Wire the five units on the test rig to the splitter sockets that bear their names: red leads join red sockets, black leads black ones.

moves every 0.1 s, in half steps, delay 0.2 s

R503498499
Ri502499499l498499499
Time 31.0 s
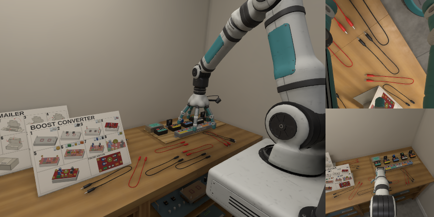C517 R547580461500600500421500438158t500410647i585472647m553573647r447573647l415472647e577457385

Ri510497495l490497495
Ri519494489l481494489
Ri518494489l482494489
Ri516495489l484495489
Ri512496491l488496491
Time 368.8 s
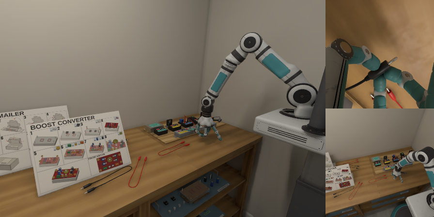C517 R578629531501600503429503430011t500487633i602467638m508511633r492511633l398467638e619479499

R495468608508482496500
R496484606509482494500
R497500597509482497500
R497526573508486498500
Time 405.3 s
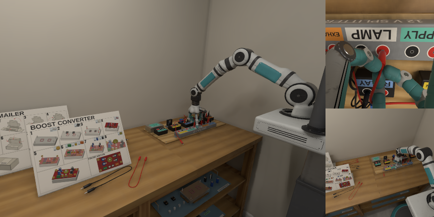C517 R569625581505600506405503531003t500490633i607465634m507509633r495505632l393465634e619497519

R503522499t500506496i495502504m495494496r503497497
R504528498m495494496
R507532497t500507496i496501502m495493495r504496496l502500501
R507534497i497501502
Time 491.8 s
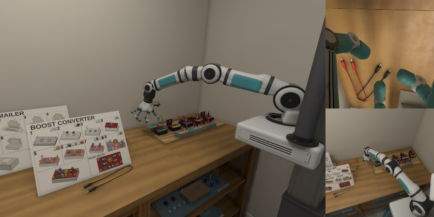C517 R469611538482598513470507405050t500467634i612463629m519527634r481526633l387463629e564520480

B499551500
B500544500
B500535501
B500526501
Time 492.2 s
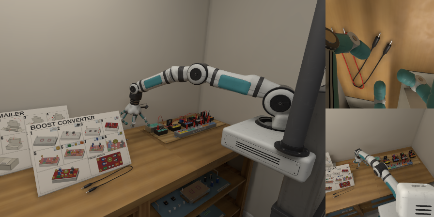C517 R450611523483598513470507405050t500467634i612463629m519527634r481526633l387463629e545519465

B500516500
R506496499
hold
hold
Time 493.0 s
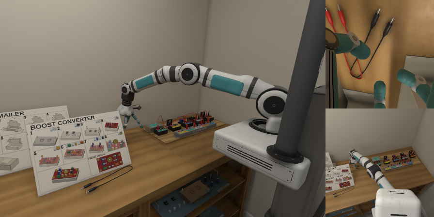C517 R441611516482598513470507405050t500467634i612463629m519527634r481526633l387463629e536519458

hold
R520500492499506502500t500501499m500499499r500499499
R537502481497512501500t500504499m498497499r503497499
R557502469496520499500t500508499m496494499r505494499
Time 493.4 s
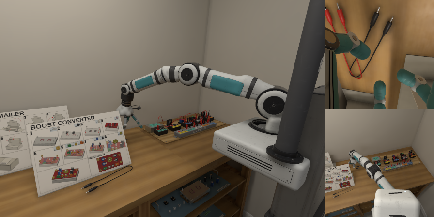C517 R441611516482598513470507405050t500467634i612463629m519527634r481526633l387463629e536519457

R573506460494526501500t500510500m494492500r506492500
R585510449492532502500t500508500m493491500r506491500
R594512436490538500500t500507500m497496500r503496500
R597516425488546499500t500502499m498498499
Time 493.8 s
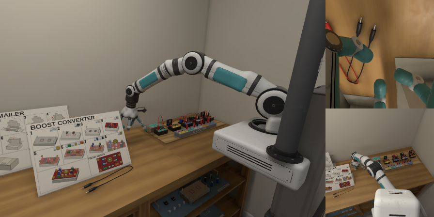C517 R451613510483598512457504410037t500474633i612463629m516522633r485522633l387463629e540504455

R591518416488550499500t500504498i499501501m498497498r502498498l501500501
R580522407488554499500t500501500i501500500m499499500r501499500l501500500
R567522398487558498500t500502498i500500501m498498498r502497498
R545522391488562497500t500507496i497501503m496494496r504494496l503501503
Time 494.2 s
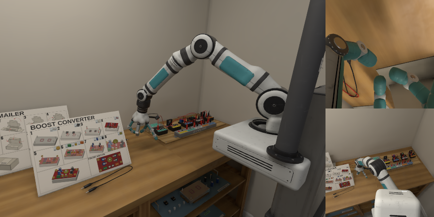C517 R471616495486599510430497428025t500480632i612463629m512517632r488517632l387463629e547488449

R524524386488564497500t500500501i499500500m500499500r499500500l498499498
R501524385489562498500t500503499i499500501m499498499r501498499l498499498
R481522386489560498500t500496503m502503503r498502503l496499496
R463520388491558496500m501502502
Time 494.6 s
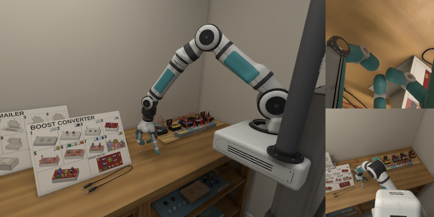C517 R481622472491599507406494466015t500485630i609464633m509513630r491513630l391464633e547482440

R447518394492554497500i503499497
R435516400494550498500l497499497
R427516405494546498500
R421514410494544498500i502499498
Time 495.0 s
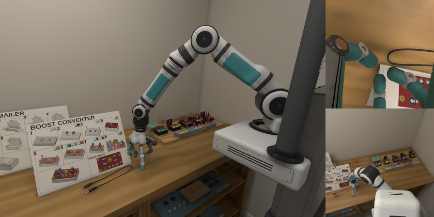C517 R473626448495600504400495508021t500482632i611464631m511515632r489515632l390464632e540486430

R416514414494542498500i503499497
R411512418496538499500
R409512421497534498500i501500499l496499496
R411510428497532498500i501500499
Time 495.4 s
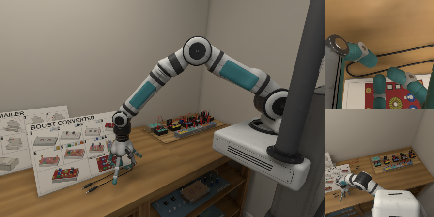C517 R456630428499600501409498541021t500481633i612463630m511515632r489515633l390464632e531497420

R421510439498528499500i502500498l497499497
R430510450497522501500
R450510464497516501500
R470508477499510502500l496499497
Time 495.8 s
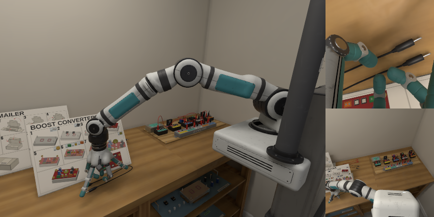C517 R437633412501600500421501561021t500481633i611464631m511515632r489515633l390464631e524517413

R488502489i503499497
R498498496l498499498
hold
Ri502499498
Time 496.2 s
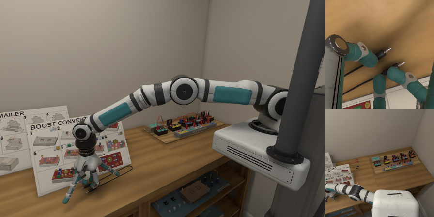C517 R429636406502600499426502568021t500481633i611464631m511515632r489515633l388464630e521529410

R505496503t500499500m501501500r499502500
R513490513499500502500
R526482530498500503500t500499500
R545468552497500505500
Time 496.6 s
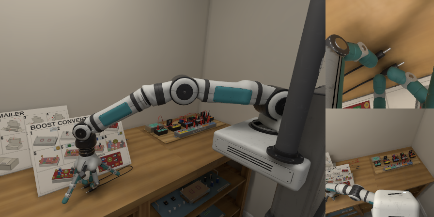C517 R429635407501600499426502568022t500481633i613463629m511515632r489515633l387463629e521529410

R560458572496498507500
R569454583496498507500
R571454587496498507500
R573454588496498507500
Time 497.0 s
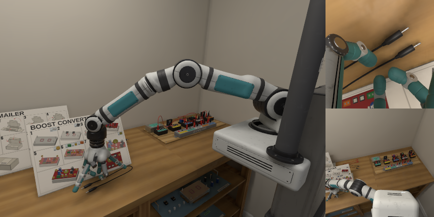C517 R437630417497600496426501567024t500480633i613463629m512516632r488516633l387463629e525512416

R572456590496498507500
R572458590496498507500
R572460590496496507500
R574464591496496507500
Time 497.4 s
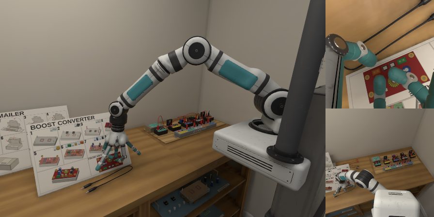C517 R451621436492599493425499566024t500480633i613463629m512516632r488516633l387463629e535493426

R575468592493498507500
R575470592494498508500
R574472594496498507500
R575476592496498507500
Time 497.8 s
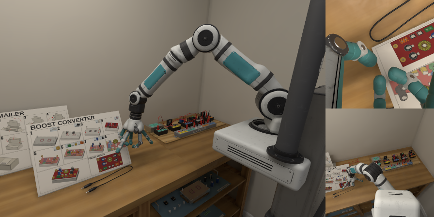C517 R466613456486598488423497564024t500480633i613463629m512516632r488516633l387463629e546482437

R575478592496498507500
R576478595494498508500
R576478595496496509500
R577480593497496508500
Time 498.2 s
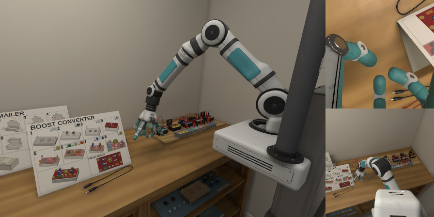C517 R482608476481597484423495563024t500480633i613463629m512516632r488516633l387463629e556477446

R575480592496498507500
R574480594494498508500
R576480595494498508500
R576480595497498508500i499500500
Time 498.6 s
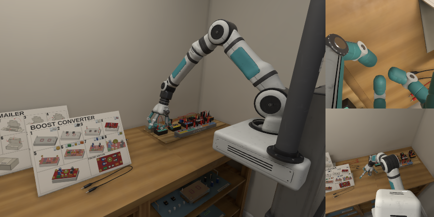C517 R497604496475595480422492562024t500480633i613463629m512516632r488516633l387463629e566475456

R574480594497498508500
R575480592494498508500
R576480595494498508500i503499497
R576482595496498509500i504499496
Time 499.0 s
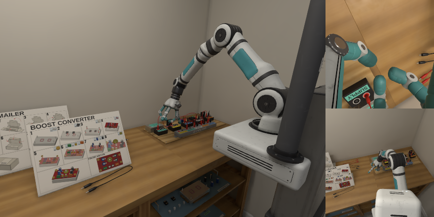C517 R513600517469592476421489561024t500480633i611464631m512516632r488516633l387463629e575477466

R575484592497498508500i504499496
R572494590497498508500i504499496
R566512584496498507500
R553544565497498505500i504499496
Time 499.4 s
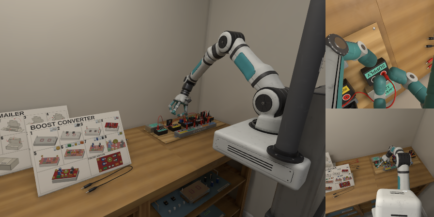C517 R528596537464589472421487560024t500480633i610464632m512516632r488517633l387463629e583483476

R535568541499500504500
R516582518501500503500
R507580504
R499564497
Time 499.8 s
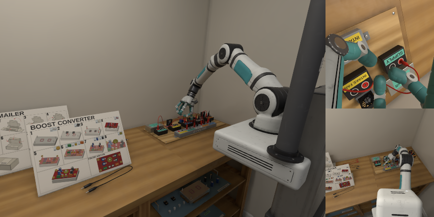C517 R539604552460587469421485559024t500480633i611464631m512516632r488517633l387463629e588496487

R499542497
R499522497
R500508500
R499502502
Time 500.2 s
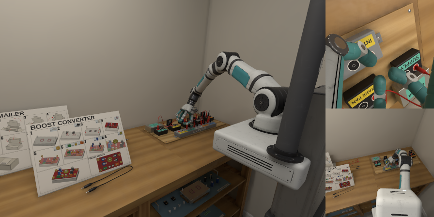C517 R540618553460586469421485559024t500480633i611464631m512516632r488517633l387463629e587505492

R497500508
R494498515
R493498522l499500499
R491498523l500501500
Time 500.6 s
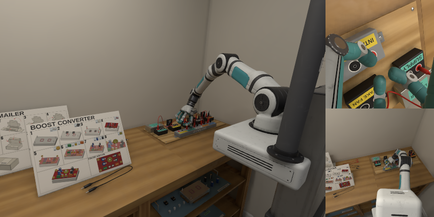C517 R539620554460587470421484559024t500480633i611464631m512516632r488517633l387463629e587507492

R493498522
R495498518l499500499
R498496511
R499482504l498499498
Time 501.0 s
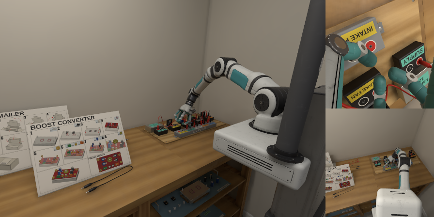C517 R537620559460587470421485559024t500480633i611464631m512516632r488517633l389464631e586512494

R500470500l497499497
R501462498
R501464498
R501480498
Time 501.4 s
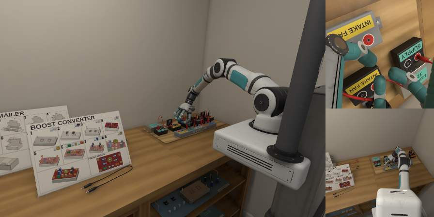C517 R537617561460587470421484559024t500480633i611464631m512516632r488517633l389464631e586512494

R501492498
hold
hold
hold
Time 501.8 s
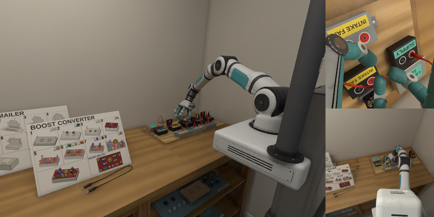C517 R537612561460587470421484559024t500480633i611464631m512516632r488517633l388464630e587509493

hold
R501498496
hold
R499498497
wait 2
R501496498i502499498l499500499
R501480498t500501500m499499500r501499500
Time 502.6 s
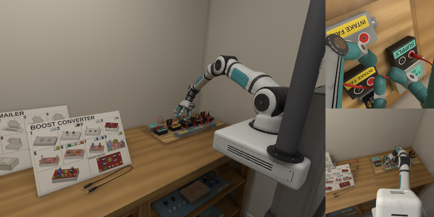C517 R537612560460587470421484559024t500480633i611464631m512516632r488517633l388464630e587509493

R501460496t500503498i501500499m498497498r502497498l501500500
R494440484t500501500i502499498m500499500r501499500l498499498
R485432468501500498500i503499497l497499497
R468450440501502496500m500501501l497499497
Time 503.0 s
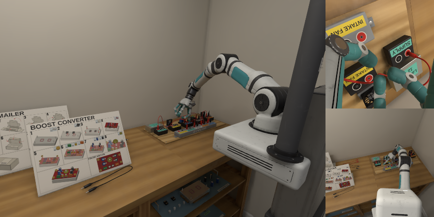C517 R537607560460587470421484559021t500482632i610464632m511514632r489515632l391464632e587507492

R455480414503502492500l497499497
R444502397503502492500
R440512392504502493500
R439518391504502493500
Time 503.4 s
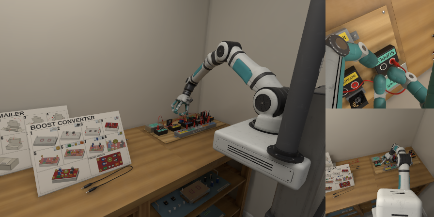C517 R529599546463589472421486560021t500482632i611464631m511515632r489515632l389464631e584492484

R438520392503500492500
R439520394503502492500
R439520394506502492500
R438520395506502492500
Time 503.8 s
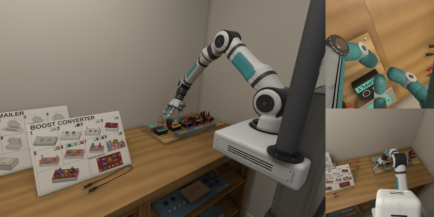C517 R516604523468591475421489560021t500482632i611464631m511515633r489515632l388464630e577482472

R437520394503502492500
R435520396503502492500
R434520397504502493500
R434520397504502493500
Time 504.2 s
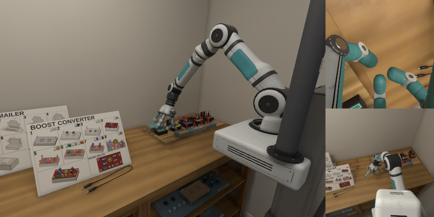C517 R502609500473594479422492562021t500482632i611464631m511515633r489515632l388464630e568477461

R434520397504502493500
R433522399506502492500
R432522401506502492500
R431522402504502493500
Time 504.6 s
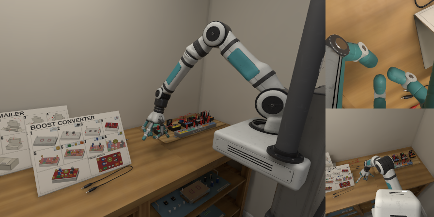C517 R487614478479596483422494563021t500482632i611464631m511515633r489515632l388464630e558477451

R431522402503502492500
R428522403504502493500
R426522402506504492500
R426524402506504492500
